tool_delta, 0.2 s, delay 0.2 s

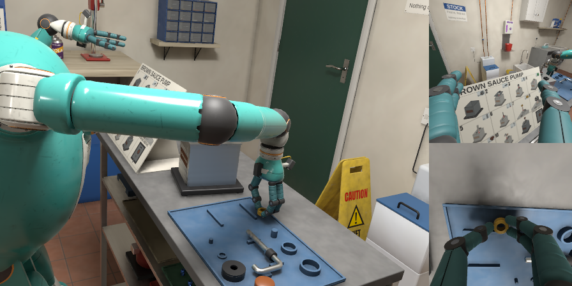R 182 525 940, 1 100 -3, 57 -3 -82, 19, tips 0 -19 145, 12 16 146, -12 17 147. L -317 209 1422, 98 17 -1, -1 1 -100, 126, tips 0 75 145, 12 -74 147, -12 -74 147. Base. Camera 559, 4 35 93, 100 -10 0

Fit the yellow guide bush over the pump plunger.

R497469425499522470485t500508497i500495498m500494498 L500500500 B500500500
